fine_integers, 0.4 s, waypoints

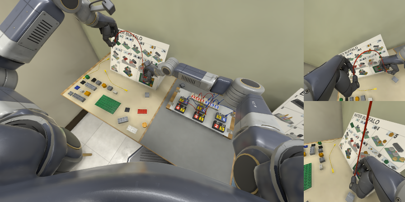R 559 104 139, -19 47 -86, 94 33 -2, 0, tips 18 34 106, 19 55 108, 6 43 68, -10 40 60, -21 39 54. L 550 218 376, 1 -6 -100, -99 14 -2, 0, tips 18 -34 106, 19 -55 108, 7 -45 63, -10 -43 56, -22 -42 51. Base. Camera 100 7 670, 49 5 -87, 9 -100 0
55950,10358,13900,-15504,-21738,-3913,0,1805,3447,10604,1928,5512,10828,633,4347,6755,-991,3986,6005,-2114,3941,5427,54999,21768,37586,20337,-23534,849,47,1795,-3443,10650,1862,-5495,10840,655,-4485,6259,-1023,-4287,5607,-2199,-4159,5082,0,0,0

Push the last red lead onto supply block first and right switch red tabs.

56044,7649,14512,-15997,-21510,-4098,0,1848,3836,10402,1991,5030,10584,633,4347,6455,-991,4086,5705,-2114,4041,5227,54998,21774,37589,20336,-23534,851,37,1854,-4234,10253,2022,-4771,10415,655,-4465,6318,-1057,-4233,5589,-2160,-4160,5071,-26,-15,-3
